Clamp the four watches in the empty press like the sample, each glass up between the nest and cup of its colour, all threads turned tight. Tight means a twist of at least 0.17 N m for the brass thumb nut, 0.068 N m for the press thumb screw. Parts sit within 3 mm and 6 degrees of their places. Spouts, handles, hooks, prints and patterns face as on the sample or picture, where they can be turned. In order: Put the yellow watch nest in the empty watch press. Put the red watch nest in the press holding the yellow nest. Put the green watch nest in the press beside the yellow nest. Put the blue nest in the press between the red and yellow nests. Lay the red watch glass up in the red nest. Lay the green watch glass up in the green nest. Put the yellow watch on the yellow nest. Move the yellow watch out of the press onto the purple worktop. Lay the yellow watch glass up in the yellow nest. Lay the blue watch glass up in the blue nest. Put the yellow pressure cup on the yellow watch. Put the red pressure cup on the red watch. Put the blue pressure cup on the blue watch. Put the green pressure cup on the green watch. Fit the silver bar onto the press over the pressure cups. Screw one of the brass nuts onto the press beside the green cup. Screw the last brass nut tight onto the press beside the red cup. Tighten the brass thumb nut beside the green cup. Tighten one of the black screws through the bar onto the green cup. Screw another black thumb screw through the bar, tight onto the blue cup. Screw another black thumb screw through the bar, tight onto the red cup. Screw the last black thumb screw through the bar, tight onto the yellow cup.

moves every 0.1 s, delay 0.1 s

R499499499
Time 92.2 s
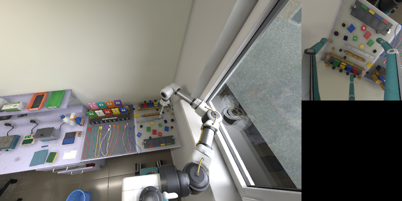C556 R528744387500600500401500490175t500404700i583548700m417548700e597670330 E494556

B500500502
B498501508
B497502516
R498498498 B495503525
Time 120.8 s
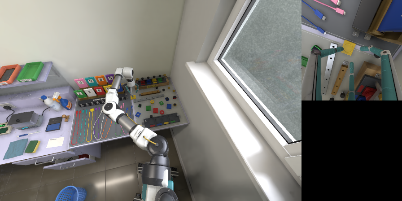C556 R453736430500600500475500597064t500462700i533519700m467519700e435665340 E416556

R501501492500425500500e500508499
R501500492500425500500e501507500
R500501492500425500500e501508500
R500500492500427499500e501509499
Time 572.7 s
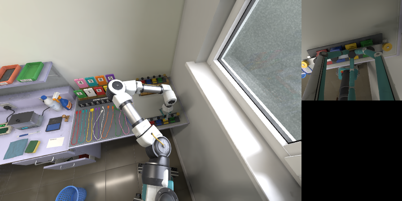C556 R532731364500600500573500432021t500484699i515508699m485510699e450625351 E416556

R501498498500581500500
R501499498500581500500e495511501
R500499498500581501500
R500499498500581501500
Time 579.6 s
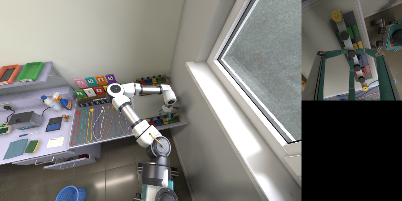C556 R532731364500600500439500421034t500477700i520512700m480512700e447632351 E416556

R501499499500498500500
R501499499500488500500
R501499498500475500500
R501499498500457500500e505494501
R501499498500442500500
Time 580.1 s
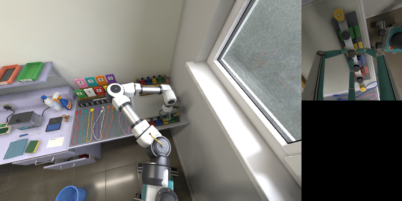C556 R532731364500600500452500413034t500476700i520512700m480512700e448632351 E416556

R501499499500432500500
R501499499500427500500e506491501
R501499499500425500500
R501499499500424500500
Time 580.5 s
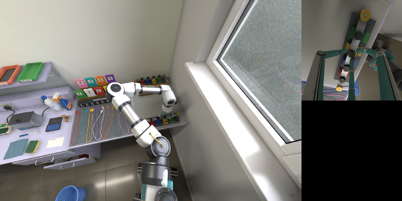C556 R531732364500600500520500402034t500476700i520512700m480512700e448629351 E416556

R501499499500424500500e505487500
R501499499500423500500
R501499499500423500500
R501498499500425500500
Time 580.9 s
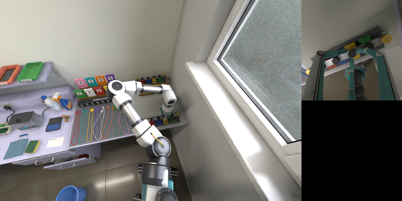C556 R532731364500600500586500448034t500476700i520512700m480512700e451624351 E416556

R501498499500435500500
R501499499500448500500t500503500i497498500m503498500
R501499499500467500500t500505500i495497500m505497500
Rt500505500
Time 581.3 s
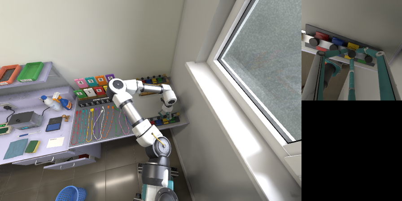C556 R532731364500600500599500514031t500478700i519511700m481511700e452621351 E416556

R501499499500493500500t500505500i495497500m505497500
Rt500505500i495497500m501500500
Rt500503499i495497498m505498498
Rt500510496i486492494m514492494
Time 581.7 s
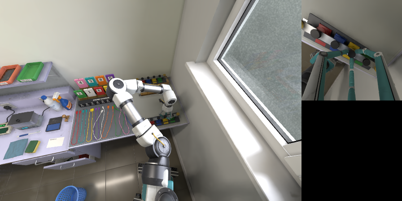C556 R532731364500600500597500523023t500482700i515509701m484509700e452621351 E416556

Rt500514495i482489492m519489493
Rm518490493
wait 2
R501498498500518500500t500513495i482489493
R501498498500537500500e498506501
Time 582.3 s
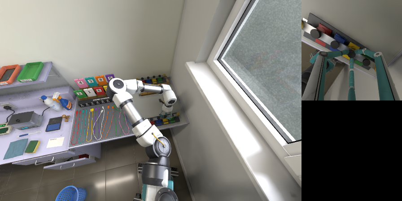C556 R532731364500600500598500521021t500483699i515508700m485509699e452621351 E416556

R501498498500552500500
R501498499501559500500
R501498499501561500500
R501498499500558500500
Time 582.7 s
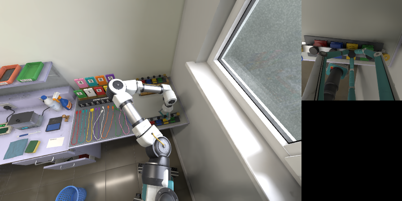C556 R532731364500600500593500463021t500483699i515508700m485509699e451624350 E416556

R501498499500543500500t500513496i481491492m517488493
Ri479493492
R501498499t500514496i478493492m516487493
Rt500516495i475492491m519485492
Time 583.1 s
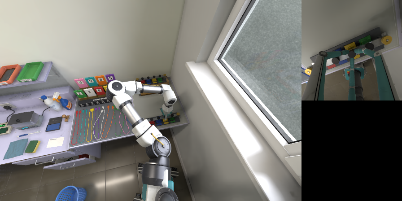C556 R532731364500600500573500432021t500484699i516507700m486509699e450626351 E416556

Rt500518494i473490489m521483490
Ri472490489
hold
hold
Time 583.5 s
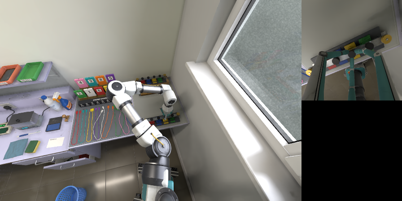C556 R532731364500600500573500432020t500484699i515507700m486509699e450626351 E416556

hold
R501497499
hold
Ri472491489m521483490
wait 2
R501497498501520501500
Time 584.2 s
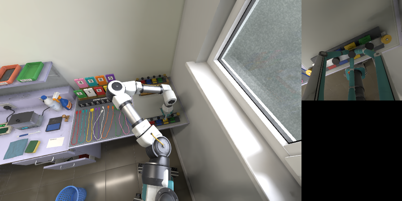C556 R532731364500600500573500432020t500484699i515508700m486509699e450626350 E416556

R501497498501536501500
R501497498500536500500
R502497499500524500500i470494488m519480490
R502497499i468497488m516478490
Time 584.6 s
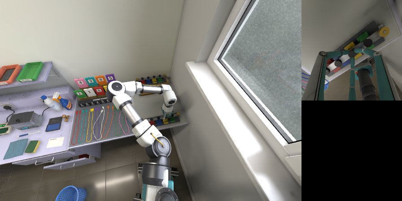C556 R532731363500600500550500414021t500484699i518504700m489511699e449628351 E416556

Ri467499488m515476490
hold
Ri466500488m514475490
Rt500513496i478493492m514486494
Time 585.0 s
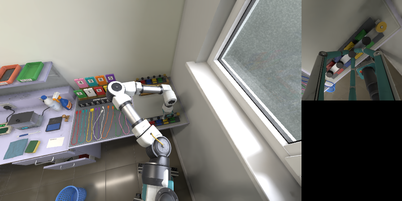C556 R532731364500600500545500411021t500483699i518504700m489512699e449628351 E416556

Rt500505499i491500498m504493498
Rt500499500i501500500m499500500
Rt500499500i501502500
Rt500498500i501502500m498500500
Rt500498500i502502500m498500500
Rt500496500i504504500m495501500
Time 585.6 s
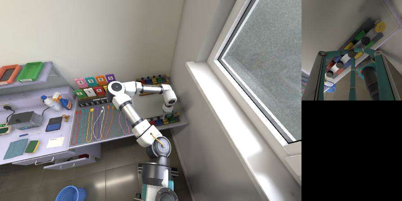C556 R532731364500600500545500411026t500480699i519506700m486513699e449628351 E416556

Rt500496500i502504500m495500500
Ri500504500m495499500
Ri499503500
hold
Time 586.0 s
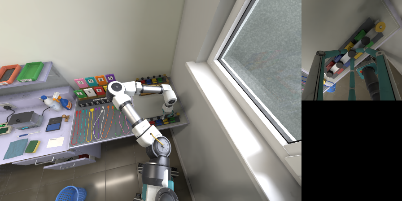C556 R532731364500600500545500411034t500476699i521511700m480512699e449628351 E416556

hold
hold
hold
R501500499m499499500
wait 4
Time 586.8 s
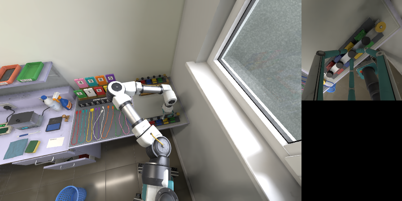C556 R532731364500600500545500411034t500476699i521511700m479511699e449628351 E416556

R500495499t500494500i505503500m495503500
R499488500500498500500t500489500i509506500m490506500
R497475503500496500500t500489500i510506500m490506500e494489491
R495462506500494500500t500493500e493485487
R492451509500492500500e490484483
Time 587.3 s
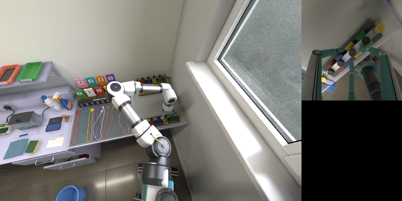C556 R531725365500600500548500412058t500465699i531518700m469517700e448625348 E416556

R491446511500492500500
R489445513500491500500
R489449513500491500500
R489461513500491500500
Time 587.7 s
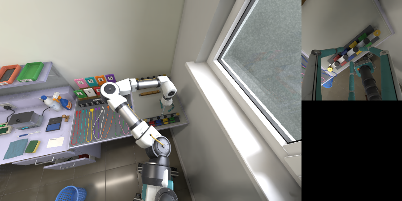C556 R528709369500600500556500417060t500464699i531518700m469518700e444621342 E416556

R490474512500491500500
R492488509500492501500
R495498506500494501500
R498503503
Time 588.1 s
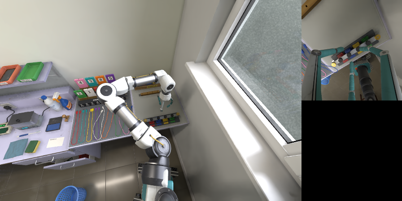C556 R525703372500600500563500422060t500464699i531518700m469518700e442619340 E416556

R500504501500498500500
R500503500
hold
hold
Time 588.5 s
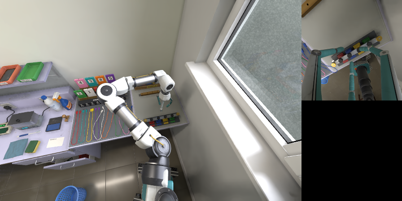C556 R524705373500600500564500423060t500464699i531518700m469518700e442619340 E416556

hold
hold
hold
hold
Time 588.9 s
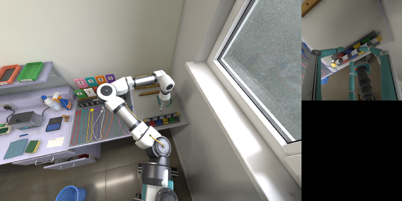C556 R524705373500600500564500423060t500464699i531518700m469518700e442619340 E416556

hold
hold
hold
hold
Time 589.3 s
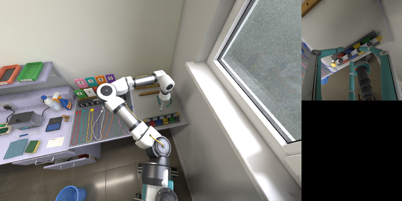C556 R524705373500600500564500423060t500464699i531518700m469518700e442619340 E416556

done
